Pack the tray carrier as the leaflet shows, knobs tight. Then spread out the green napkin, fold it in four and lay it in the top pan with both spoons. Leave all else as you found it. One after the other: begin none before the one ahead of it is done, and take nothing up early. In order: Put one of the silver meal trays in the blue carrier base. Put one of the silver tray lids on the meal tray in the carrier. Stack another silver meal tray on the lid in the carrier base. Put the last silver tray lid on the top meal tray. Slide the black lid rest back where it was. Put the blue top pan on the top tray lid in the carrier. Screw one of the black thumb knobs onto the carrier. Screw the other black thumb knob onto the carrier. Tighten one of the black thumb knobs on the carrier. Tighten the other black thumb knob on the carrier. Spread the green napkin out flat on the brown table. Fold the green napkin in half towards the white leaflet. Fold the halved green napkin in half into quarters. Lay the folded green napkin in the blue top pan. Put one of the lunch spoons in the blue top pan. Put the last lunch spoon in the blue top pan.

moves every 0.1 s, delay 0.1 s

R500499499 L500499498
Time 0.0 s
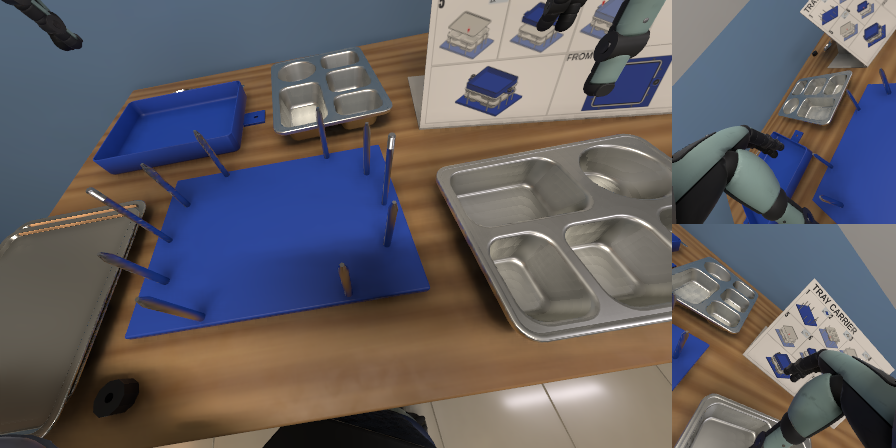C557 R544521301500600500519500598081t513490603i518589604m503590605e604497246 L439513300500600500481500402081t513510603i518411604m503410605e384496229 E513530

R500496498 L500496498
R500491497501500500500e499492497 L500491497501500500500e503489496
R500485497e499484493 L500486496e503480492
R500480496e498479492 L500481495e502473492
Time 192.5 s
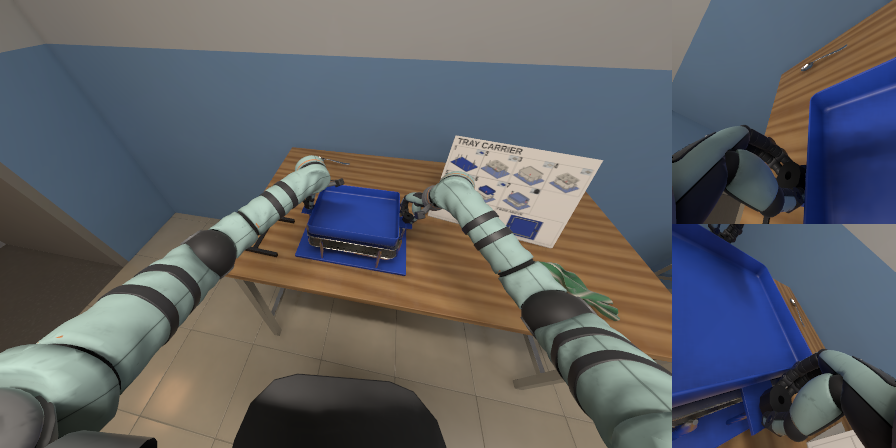C548 R558627373500600500465500594023t512522604i517559605m504557605e594595284 L479626389500600500548500412024t512478604i517441605m504442604e445583307 E504544

hold
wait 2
R500500498 L499499498
R500501498 L499501498
R499502499 L499503499
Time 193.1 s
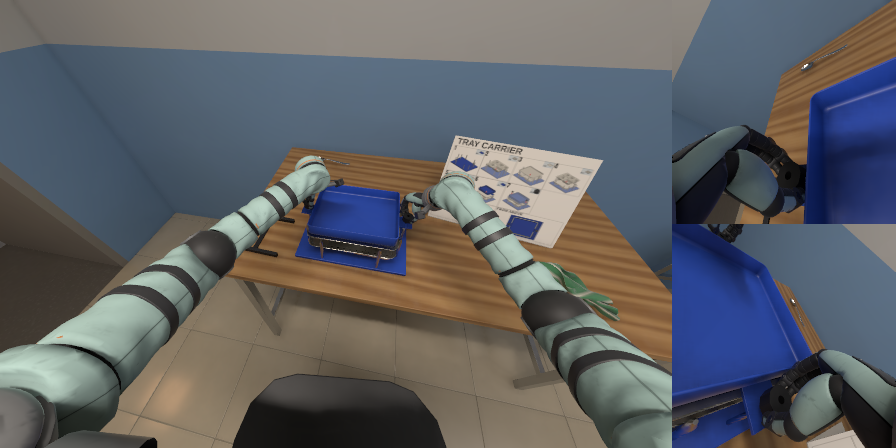C548 R558627373500600500465500594023t512522604i517559605m504557605e594595284 L478626388500600500548500412024t512478604i517441605m504442604e445584307 E504544

R499504499 L499504499
R499503498 L499503498
R499502498 L499502498
hold
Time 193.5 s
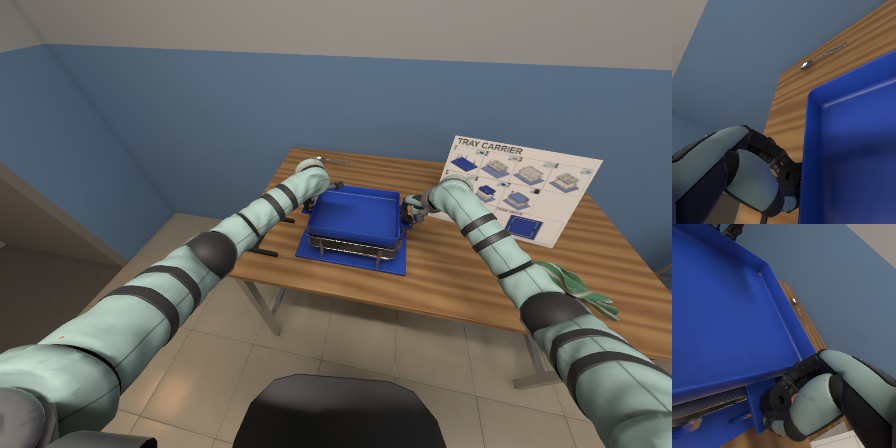C548 R558629373500600500465500594023t512522604i517559605m504557605e594596284 L478628388500600500548500412024t512478604i517441605m504442604e445584307 E504544

Lt502486496i500512496m500503499
Lt502484495i500514496m500504499
Lt503482495i499515496m500505499
R500500499500504500500 L499500499500504500500t503478493i499517495m500506499
R499501499500523500500e488509498 L499500499500523500500t504470488i499522492m500508497
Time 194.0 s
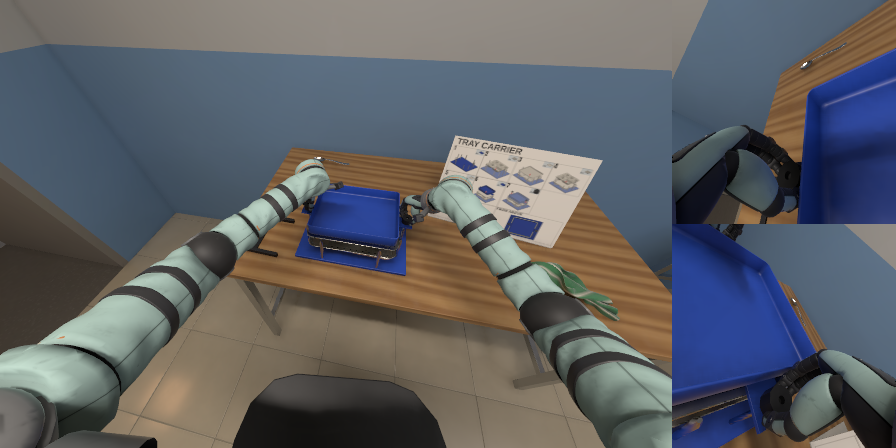C548 R558629373500600500467500594023t512522604i517558605m504557605e594596284 L478628389500600500546500411023t513478604i518442605m504443604e444584307 E504544

R499501499499544500500 L499500499500544500500t504469487i499522492m500508497
R499500499500553500500 L498500498500553499500i499523492m500509497
R499500499500555499500t502514496i500489497m500495498 L499500498499555499500t502477492i500518495m501507498
R500501499500556499500t501505499i500496499m500498499 L500500498500556500500t500493498i501507498m501502499
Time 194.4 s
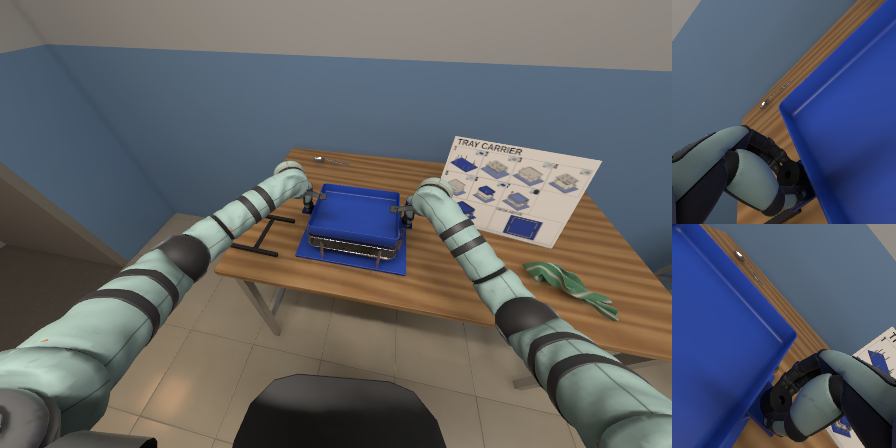C548 R558629373499600500528500596023t511522604i518558605m504557605e586601284 L478629389500600500485500401022t514477604i517441605m503444604e433585306 E504544

R500500498500548499500t501500500i500501500m500501500e460492516 L500500499501548499500t499501500i501500500m501500500
R500500498500509499500t501499500i499502500m500502500 L500500498500509499500t499502500m500499500
R501500499500468499500t501498500i499502500m500502500 L501500498499468500500t499502500i500499500m500498500
R501499498500449500500t501498500i500502500m500502500 L502499497499449501500t500502500i500498500m500498500
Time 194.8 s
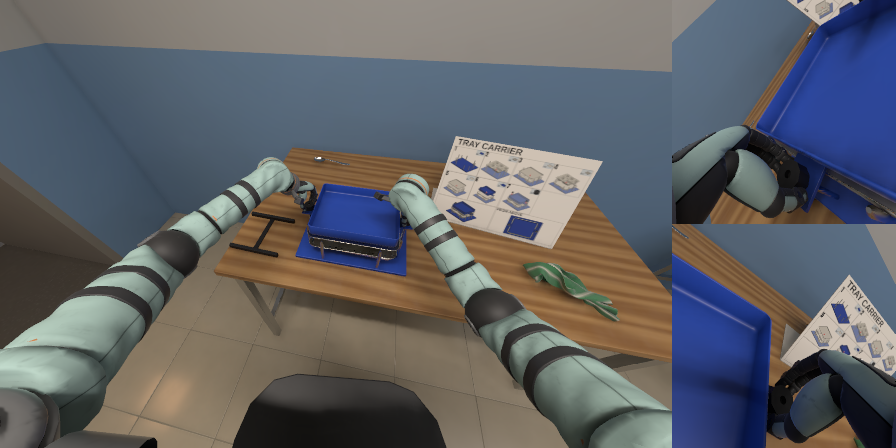C548 R558630373500600500552500585028t512519604i517561605m503560605e578601286 L478629388500600499460499408027t513480604i518439606m504441604e429583305 E504544

R501498498500445501500t501500500i500499500m500497500 L502498498500445501500t500495499i499505499m500500501
R501498498500444501500t501506499i500495499m500498499 L500498499501444501500t501481495i499514497m500506499
R501498499501452501500t502519495i500487497m500494498 L499498499501452501500t503470489i499522493m500511497
R500498499501491501500t503530489i500480494m501491497 L499498499501491501500t504468486i499523492m500511496e507497502
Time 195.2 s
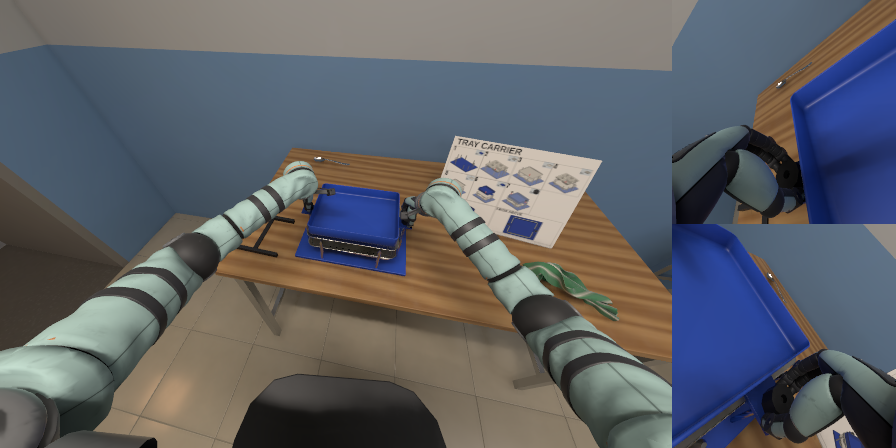C548 R558630373501600500484501599026t513521604i517560605m503559605e591598284 L478629389500600499530499405023t512477604i518441605m503442605e437584306 E504544

R499497499500533500500t504531487i499478493m501490497 L499498499501532500500t505468486
R497497499500551500500t504531487i498478492 L497498498500551499500t506468486
R498497500501555500500t503524491i499483495m500493498 L498498498500556500500t505476491i499517495m501507498
R499497500500555500500t502508498i501494499m500497499 L499498499501556500500t501492498i499506499m500502500
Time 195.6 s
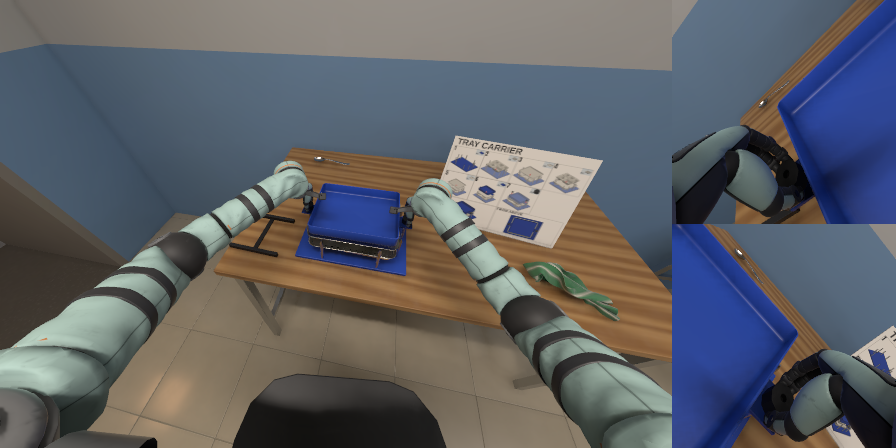C548 R558630373500600500539500592022t511523604i517558605m504557604e583600285 L479629388499600499474499403022t512476604i519440605m503443605e430583306 E504544

R500497499500548499500t501500500i501501500m500501500 L500498499501548499500t499501500i500501500m500499500
R500497499501509499500t502499500i500502500m500502500 L500498499501508499500t499502500i500500499
R500498499501467499500t502499500i500503500m500502500 L501498498500467500500t499502500i500499500m500498500
R501498498500449500500i500502500m500502500 L502498497500449500500t499502500i500498500m500497500
